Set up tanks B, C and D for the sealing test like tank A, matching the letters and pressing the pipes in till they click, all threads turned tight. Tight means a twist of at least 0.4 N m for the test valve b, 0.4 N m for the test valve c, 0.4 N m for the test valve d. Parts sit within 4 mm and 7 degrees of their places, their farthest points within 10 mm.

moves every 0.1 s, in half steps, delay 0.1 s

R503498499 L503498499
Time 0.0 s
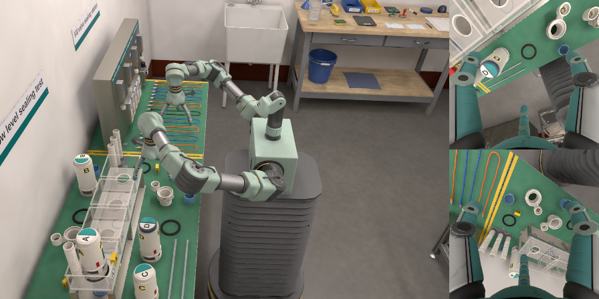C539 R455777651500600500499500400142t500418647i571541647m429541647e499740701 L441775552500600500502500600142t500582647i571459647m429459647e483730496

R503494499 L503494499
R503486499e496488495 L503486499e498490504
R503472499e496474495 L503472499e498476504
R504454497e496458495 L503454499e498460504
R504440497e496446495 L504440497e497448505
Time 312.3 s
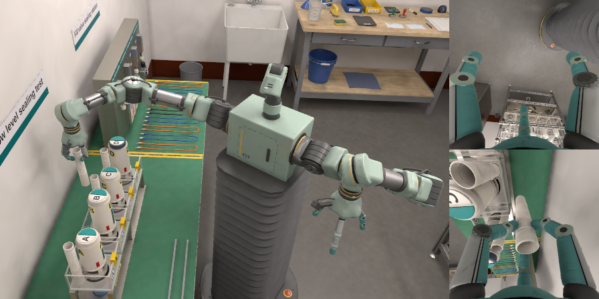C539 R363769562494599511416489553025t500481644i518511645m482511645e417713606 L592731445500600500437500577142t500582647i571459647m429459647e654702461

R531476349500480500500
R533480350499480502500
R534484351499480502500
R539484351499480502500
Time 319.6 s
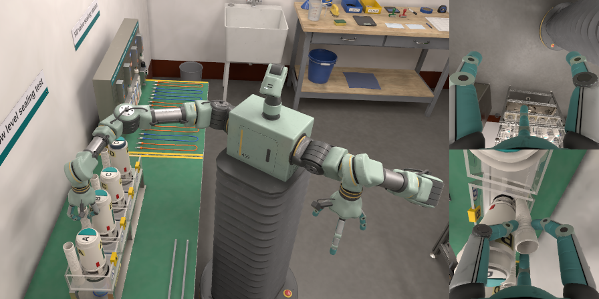C539 R382786502489599508404487526028t500480645i520512646m480512645e418718562 L592731445500600500437500577142t500582647i571459647m429459647e654702461

Rt500498500i502502500m498501500
Rt500497499i502502499m498501499
Rt500492501i505503500m495502500
Rm494503500
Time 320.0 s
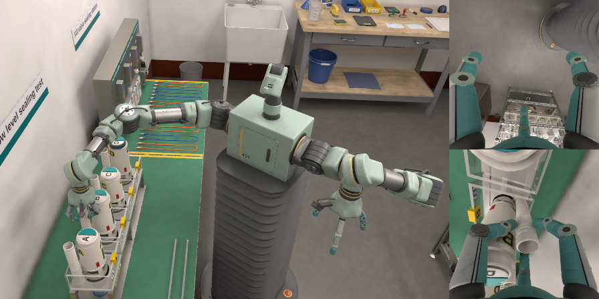C539 R382785502489599508404487526034t500477645i522514646m477514646e418718562 L592731445500600500437500577142t500582647i571459647m429459647e654702461

Rt500494502i504501501m495502501
Rm498501501
R503496504
R503482504t500499500
R501462503
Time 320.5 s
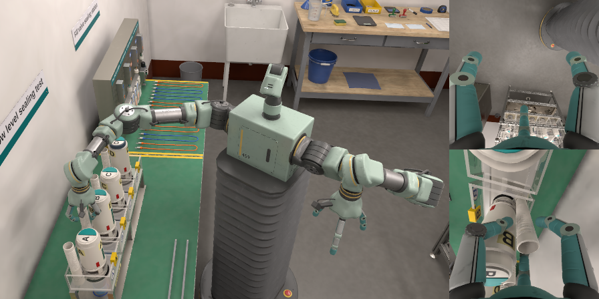C539 R382785502489599508404487526046t500470647i526515647m472516646e418718562 L592731445500600500437500577142t500582647i571459647m429459647e654702461

R502430501
R501406494t500496500i504502500m497502500
R502394470t500488500i511506500m490506500
R502396445
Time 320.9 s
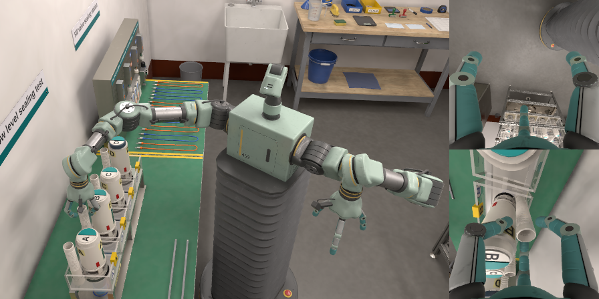C539 R382776502489599508404487526049t500467647i528516647m471517647e420712561 L592731445500600500437500577142t500582647i571459647m429459647e654702461

R502412431t500492500m493504500
R503432434
R502458456
R502478479
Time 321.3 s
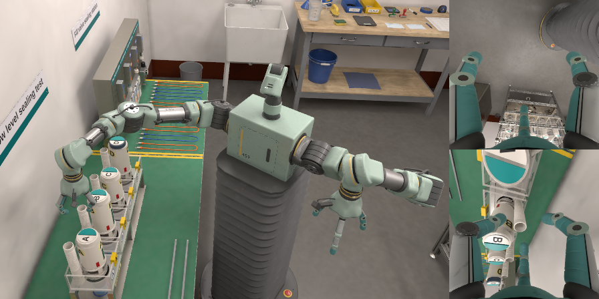C539 R382763493489599508404487526069t500458647i537521647m463521647e425708549 L592731445500600500437500577142t500582647i571459647m429459647e654702461

hold
hold
hold
hold
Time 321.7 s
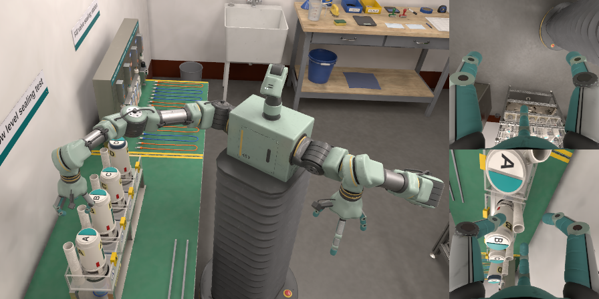C539 R382761490489599508404487526070t500457647i537521647m463522647e427708545 L593731445500600500437500577142t500582647i571459647m429459647e654702461

hold
hold
hold
hold
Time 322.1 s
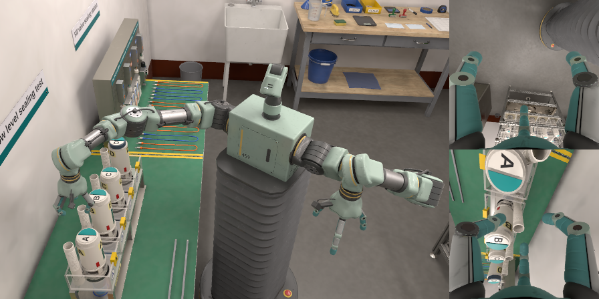C539 R382761490489599508404487526070t500457647i537521647m463522647e427708544 L592731445500600500437500577142t500582647i571459647m429459647e654702461

hold
hold
hold
hold
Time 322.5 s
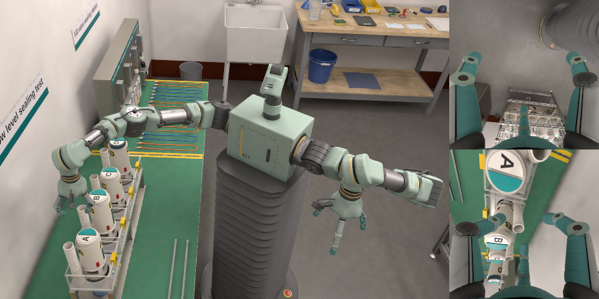C539 R382761490489599508404487526070t500457647i537521647m463522647e427708545 L592731445500600500437500577142t500582647i571459647m429459647e654702461

hold
hold
hold
hold
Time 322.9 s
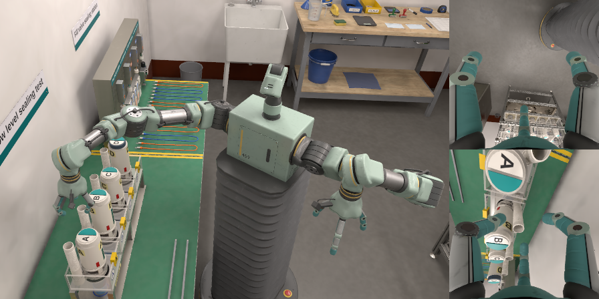C539 R382761490489599508404487526070t500457647i537521647m463522647e427708545 L592731445500600500437500577142t500582647i571459647m429459647e654702461

done
